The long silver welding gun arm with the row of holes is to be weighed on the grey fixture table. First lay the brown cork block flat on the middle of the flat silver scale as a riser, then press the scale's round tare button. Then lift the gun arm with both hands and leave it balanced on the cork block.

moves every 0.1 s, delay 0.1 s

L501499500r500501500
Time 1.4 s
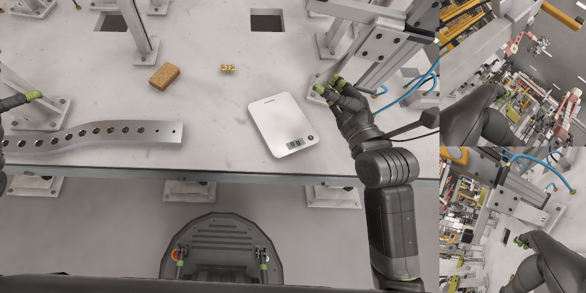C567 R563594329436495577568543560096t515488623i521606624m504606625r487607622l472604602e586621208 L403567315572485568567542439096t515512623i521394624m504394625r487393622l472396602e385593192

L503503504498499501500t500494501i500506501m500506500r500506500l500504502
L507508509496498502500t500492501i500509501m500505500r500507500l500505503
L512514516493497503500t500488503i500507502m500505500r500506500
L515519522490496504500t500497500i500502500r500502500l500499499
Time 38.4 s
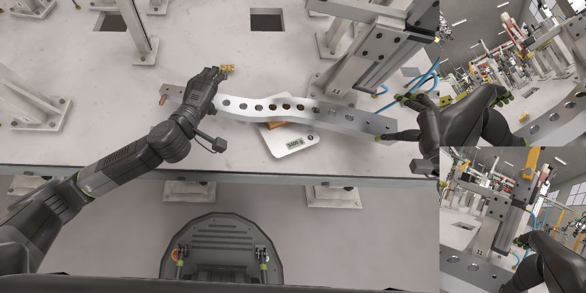C567 R613611317484573566528439574096t515489623i521603625m504605626r487605621l472603603e635534216 L495609336533574559477567429079t515500625i521406625m504406626r487406622l472404607e402608261

R511480497504500499500e498494485 L486482499503500499500
R506488498e499501487 L491489499502500499500
hold
hold
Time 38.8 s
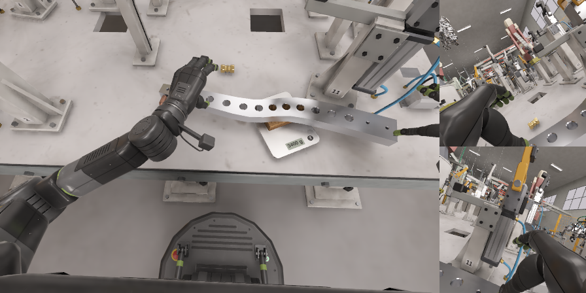C567 R617604316485570569528435571096t515489623i521603625m504605626r487605621l472603603e635533213 L491603336533571562477570432079t515500625i521406625m504406626r487406622l472404607e398606260

hold
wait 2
R498498500l500501500 L498499499
hold
hold
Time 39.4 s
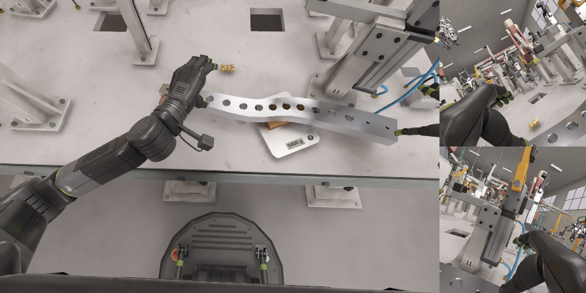C567 R617604316485570569528436571096t515489623i521603625m504605626r487605621l472603603e634533212 L491603336534571562478570432079t515500625i521406625m504406626r487406622l472404607e398606260

hold
hold
hold
hold
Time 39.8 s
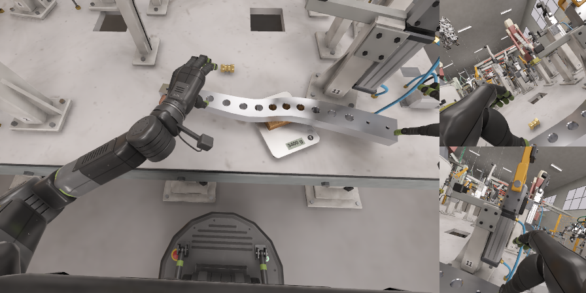C567 R617604316485570569528436571096t515489623i521603625m504605626r487605621l472604602e634533212 L491603336534571562478570432079t515500625i521406625m504406626r487406622l472404607e398606260

hold
hold
hold
hold
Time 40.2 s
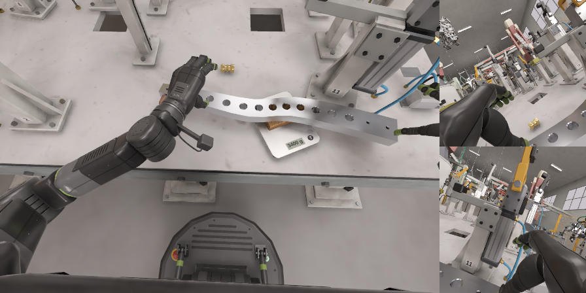C567 R617604316485570569528436571096t515489623i521603625m504605626r487605621l472604602e634533212 L491603336534571562478570432079t515500625i521406625m504406626r487406622l472404607e398606260

done
